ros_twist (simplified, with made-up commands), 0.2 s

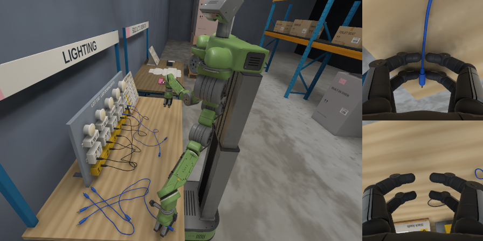R 271 -485 919, 0 0 -100, 18 98 0, 22, tips 18 -19 131, 18 19 131, -18 19 131, -18 -20 131. L 219 453 777, 0 0 -100, -49 -87 0, 5, tips 19 11 130, 18 -10 130, -18 -13 130, -18 13 130. Base. Camera 232 860 1636, -6 -84 -54, -100 1 10

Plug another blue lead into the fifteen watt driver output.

right_twist: {linear: {x: 0.000, y: 0.000, z: 0.000}, angular: {x: 0.00, y: 0.00, z: 0.00}}
right_gripper: {position: 0.022}
right_thumb: {thumb_x: 0.000, thumb_y: 0.000, thumb_z: 0.000}
right_index: {index_x: 0.000, index_y: 0.000, index_z: 0.000}
right_middle: {middle_x: 0.000, middle_y: 0.000, middle_z: 0.000}
right_ring: {ring_x: 0.000, ring_y: 0.000, ring_z: 0.000}
left_twist: {linear: {x: 0.000, y: 0.000, z: 0.000}, angular: {x: 0.00, y: 0.00, z: 0.00}}
left_gripper: {position: 0.000}
left_thumb: {thumb_x: 0.000, thumb_y: -0.005, thumb_z: 0.000}
left_index: {index_x: 0.000, index_y: 0.007, index_z: 0.002}
left_middle: {middle_x: 0.000, middle_y: 0.000, middle_z: 0.000}
left_ring: {ring_x: 0.000, ring_y: 0.000, ring_z: 0.000}
cmd_vel: {linear: {x: 0.000, y: 0.000}, angular: {z: 0.00}}
